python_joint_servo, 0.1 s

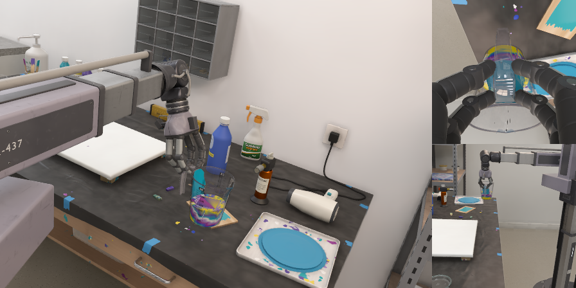R joints -73 100 100 -23 -95 13, 337 600 207, 34 -20 -92, 52 85 1, 13, tips 18 -14 145, 18 15 146, -18 18 146, -18 -17 146. Torso joints 903. Camera 416 -352 691, -2 92 -39, 98 9 16
arm.servo_j([-1.268, 0.100, 0.100, -0.395, -1.656, 0.229])
arm.gripper.move(0.013)
arm.move_thumb(0.018, -0.014, 0.145)
arm.move_index(0.018, 0.015, 0.146)
arm.move_middle(-0.018, 0.018, 0.146)
arm.move_ring(-0.018, -0.017, 0.146)
torso.move(0.903)

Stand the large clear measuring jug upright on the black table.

arm.servo_j([-1.265, 0.100, 0.099, -0.391, -1.654, 0.227])
arm.gripper.move(0.000)
arm.move_thumb(0.018, 0.010, 0.133)
arm.move_index(0.018, -0.024, 0.123)
arm.move_middle(-0.018, -0.024, 0.118)
arm.move_ring(-0.018, 0.026, 0.116)
torso.move(0.877)
